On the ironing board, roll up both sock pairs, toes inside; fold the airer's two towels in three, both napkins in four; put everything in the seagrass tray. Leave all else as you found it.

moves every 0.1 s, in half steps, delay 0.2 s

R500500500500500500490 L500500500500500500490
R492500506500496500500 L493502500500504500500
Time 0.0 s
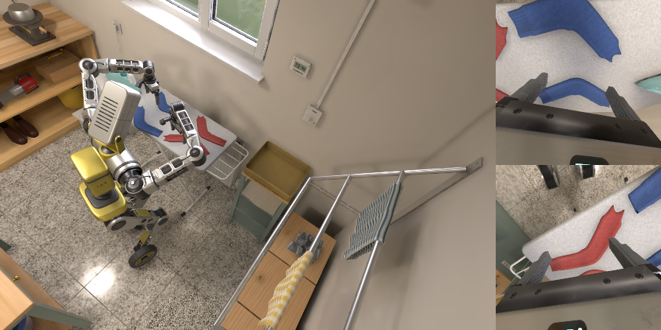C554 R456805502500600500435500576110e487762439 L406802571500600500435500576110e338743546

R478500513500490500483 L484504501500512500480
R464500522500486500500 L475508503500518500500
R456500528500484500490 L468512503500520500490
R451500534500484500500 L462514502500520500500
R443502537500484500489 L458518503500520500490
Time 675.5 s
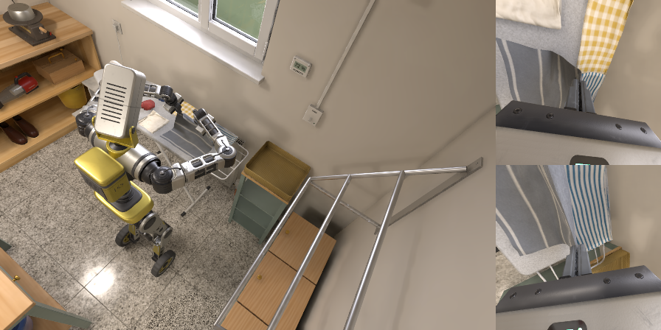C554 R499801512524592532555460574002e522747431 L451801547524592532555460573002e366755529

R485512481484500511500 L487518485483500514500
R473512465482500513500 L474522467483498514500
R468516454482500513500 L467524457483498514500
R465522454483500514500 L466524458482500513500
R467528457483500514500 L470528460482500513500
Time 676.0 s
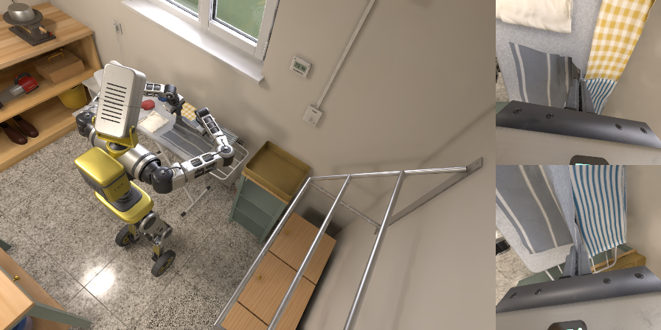C554 R497805510514597519558476578002e520749434 L449806545514597519558476578002e369756528

R470530460482500513500 L471530462482500513500
R471536462482500513500 L472534463483500514500
R473540465482500513500 L474538467483500514500
R477542470482500513500 L478540472483500514500
R480540475483500514500 L481538477482500513500
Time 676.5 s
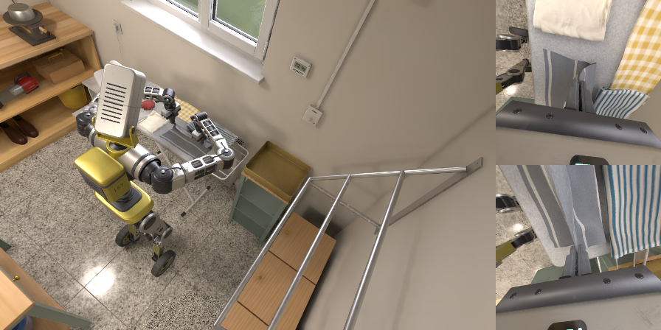C554 R488813498503600504560495580002e520753433 L441814534503600504560495580002e367760528

R483536480483500514500 L485534481482500513500
R488532486484500511500 L488530486484500511500
R494520492489500508500 L493518493490500507500
hold
L500500500
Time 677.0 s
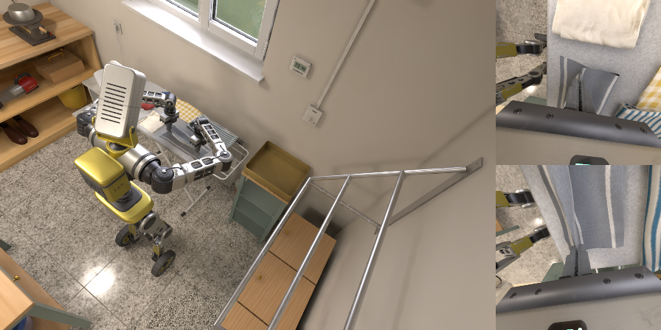C554 R483823492491599488559515579002e519759434 L436823528491599488559515579002e369764527

hold
hold
R508484511502500499500 L507488510
R516468523503500498500 L514472520503500498500
R525456532507500495500 L521460530507500495500
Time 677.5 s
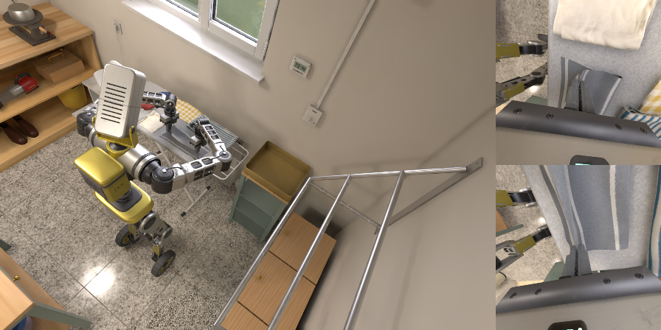C554 R483823492489598486559518579002e518760434 L436824528490599486559517579002e370764527

R529450538507500493500 L526456533508500494500
R534444545509500491500 L529450538508500494500
R538444547510500493500 L531448541510500493500
R539448549511500492500 L534450542511500492500
R539454549511500492500 L534458542513500491500
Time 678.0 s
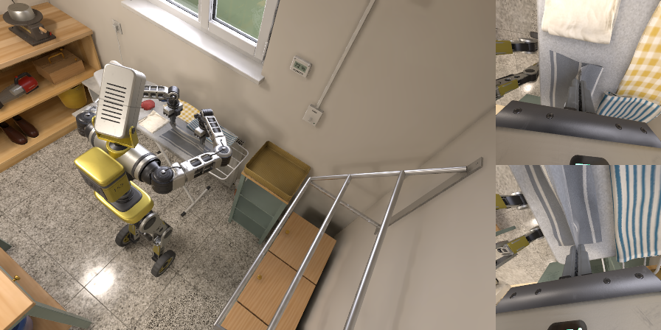C554 R490811502494600492560509580002e517753437 L442813537495600492559510580002e374760528

R539470549512500489500 L531474541513500491500
R537490545510500490500 L531490541511500492500
R533506540510500493500 L529506538508500494500
R528518534507500495500 L525516532505500497500
R519524523 L517522520503500498500
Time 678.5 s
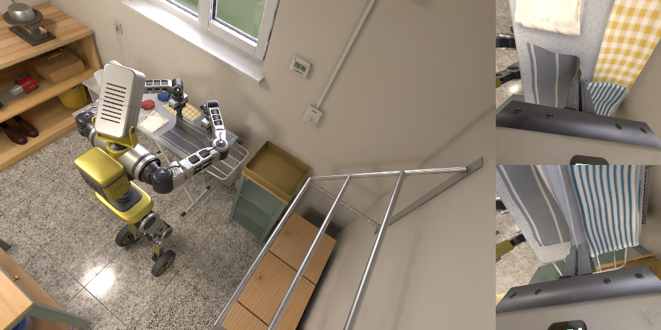C554 R500803514502600502560497580002e514748442 L451805548502600502560497580002e380755527

R508524511 L508524511
R499520498500500500500 L499522498500500500500
R490516485497500502500 L491518487498500504500
R482512474493500505500 L481512477496500505500
R475512468492500506500 L475510468492500506500
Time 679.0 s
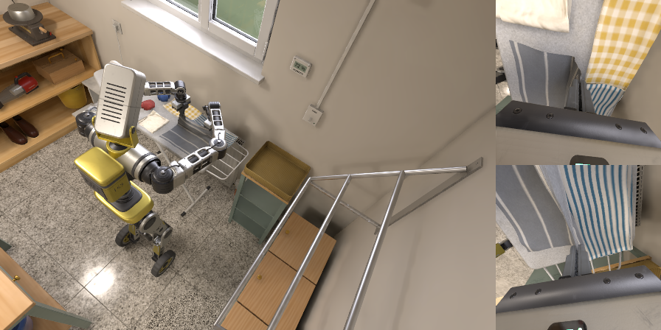C554 R503808518503600504560495580002e511750444 L453811551503600504560495580002e383757526

R472516463492500506500 L470514465490500507500
R469522459490500507500 L469520463489500508500
R469530459489500508500 L470528460489500508500
R469536459487500509500 L470532460489500508500
R469540459488500511500 L471536462487500509500
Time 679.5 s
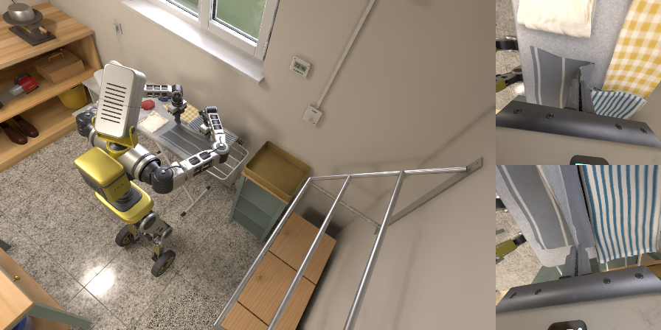C554 R496813508497600496560505580002e514753441 L447815542497600496560505580002e379759527

R469542459488500511500e506518488 L470534465488500511500
R471540462489500508500 L473532465490500510500
R472536463489500508500 L475528468489500508500
R475530468490500507500 L478522472490500507500
R480522475492500506500 L482514478492500506500
